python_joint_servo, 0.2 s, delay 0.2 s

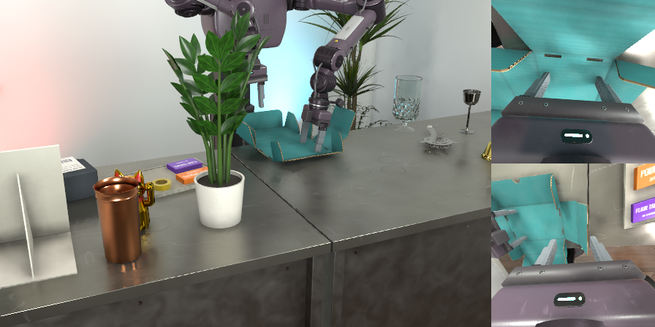R joints 117 36 -127 110 -60 15 -19, 456 -155 170, 0 6 -100, 0 -100 -6, 65. L joints 84 26 -116 92 -52 -1 65, 458 61 16, 0 -19 -98, 100 1 0, 90. Torso joints 865. Base. Camera 1971 -788 603, -87 35 -36, 38 92 -1
right.servo_j([2.047, 0.625, -2.222, 1.914, -1.052, 0.261, -0.338])
right.gripper.move(0.065)
left.servo_j([1.475, 0.462, -2.016, 1.604, -0.908, -0.023, 1.132])
left.gripper.move(0.090)
torso.move(0.865)
base.move(0.000, 0.000, 0.000)

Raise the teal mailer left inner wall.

right.servo_j([2.036, 0.638, -2.208, 2.003, -1.055, 0.207, -0.271])
left.servo_j([1.460, 0.459, -2.024, 1.595, -0.893, -0.032, 1.126])
